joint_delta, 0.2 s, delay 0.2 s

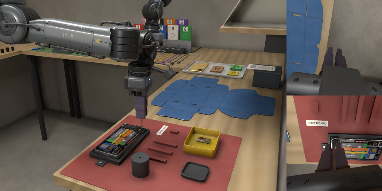R joints 12 5 -19 77 -71 -81 -104, 412 -111 75, 0 0 -100, 23 -97 0, 12. L joints 45 63 -92 117 -49 -29 40, 269 248 126, 0 -17 -99, -100 -1 0, 10. Torso joints 707. Base. Camera 754 -761 426, -42 83 -37, 89 45 -2

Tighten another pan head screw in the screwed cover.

R503506487496513511497488 L500500500500500500500501 B500500500
